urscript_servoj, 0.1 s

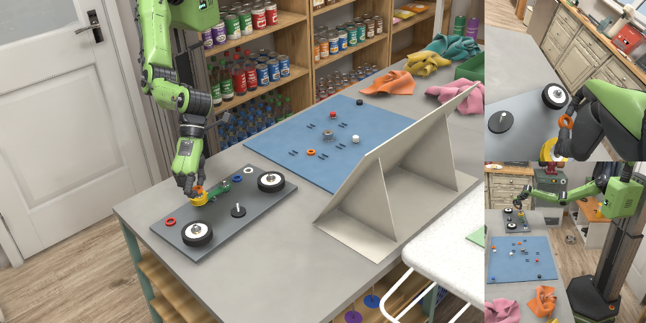R joints 39 36 59 -78 49, 581 -566 86, 0 0 -100, 37 -93 0, 10, tips 17 29 107, 18 64 108, 7 45 63, -10 43 55. Torso joints 697. Base. Camera 1327 -1151 760, -59 60 -54, 76 64 -12
servoj([0.6816, 0.6365, 1.0226, -1.3589, 0.8639])
rq_move(228)
set_thumb([0.017, 0.029, 0.107])
set_index([0.018, 0.064, 0.108])
set_middle([0.007, 0.045, 0.063])
set_ring([-0.010, 0.043, 0.055])
set_torso([0.697])
set_base([0.000, 0.000, 0.0000])

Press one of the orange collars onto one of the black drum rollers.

servoj([0.6734, 0.6411, 1.0367, -1.3656, 0.8681])
rq_move(255)
set_thumb([0.016, 0.031, 0.105])
set_index([0.019, 0.058, 0.105])
set_middle([0.007, 0.044, 0.063])
set_base([0.051, -0.001, -0.0599])
